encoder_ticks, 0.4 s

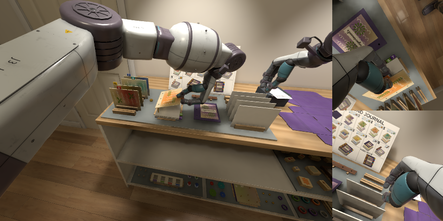R joints 112 60 -55 101 -111 75 -140, 836 -330 165, 5 17 -98, 100 -1 5, 12, tips 21 42 153, 30 74 155, 6 74 154. L joints 142 7 -110 75 94 -108 -28, 773 40 103, -1 94 -33, 0 33 94, 0, tips 22 -48 153, 30 -67 154, 6 -66 154. Torso joints 269. Base. Camera 266 16 411, 78 15 -61, 18 -98 0
3319,2729,1417,3192,784,2903,454,12,21,42,153,30,74,155,6,74,154,3662,2131,799,2898,3123,821,1730,0,22,-48,153,30,-67,154,6,-66,154,269,0,0,2048

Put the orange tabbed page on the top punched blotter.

3315,2711,1411,3208,763,2907,485,12,21,42,153,30,74,155,6,74,154,3654,2128,792,2901,3116,817,1715,0,23,-59,149,29,-62,152,6,-62,152,269,0,0,2048
